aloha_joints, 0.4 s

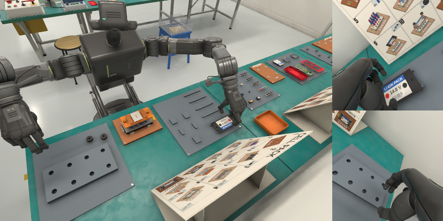R joints 143 74 -84 105 89 -91 30, 524 -381 147, 0 0 -100, 100 0 0, 38, tips 15 20 125, 24 74 125, 6 73 125, -10 40 66, -21 39 59. L joints 123 50 -85 85 75 -74 37, 688 288 44, 0 0 -100, -100 0 0, 36, tips 17 -13 113, 16 -84 116, 6 -44 83, -10 -40 66, -21 -39 60. Torso joints 73. Base. Camera 960 -217 639, -55 37 -75, 50 86 5
[2.141, 0.870, -1.481, 1.484, 1.304, -1.295, 0.640, 0.38, 0.017, -0.013, 0.113, 0.016, -0.084, 0.116, 0.006, -0.044, 0.083, -0.010, -0.040, 0.066, -0.021, -0.039, 0.060, 2.487, 1.292, -1.459, 1.827, 1.549, -1.589, 0.530, 0.40, 0.015, 0.020, 0.125, 0.024, 0.074, 0.125, 0.006, 0.073, 0.125, -0.010, 0.040, 0.066, -0.021, 0.039, 0.059, 0.073, 0.000, 0.000, 0.000]

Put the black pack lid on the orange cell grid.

[2.141, 0.871, -1.481, 1.484, 1.304, -1.295, 0.640, 1.00, 0.016, 0.011, 0.124, 0.023, -0.106, 0.125, 0.006, -0.102, 0.125, -0.010, -0.040, 0.066, -0.021, -0.039, 0.060, 2.487, 1.292, -1.459, 1.827, 1.549, -1.589, 0.530, 0.39, 0.015, 0.020, 0.124, 0.024, 0.074, 0.125, 0.006, 0.074, 0.125, -0.010, 0.040, 0.067, -0.021, 0.039, 0.059, 0.073, 0.000, 0.000, 0.000]
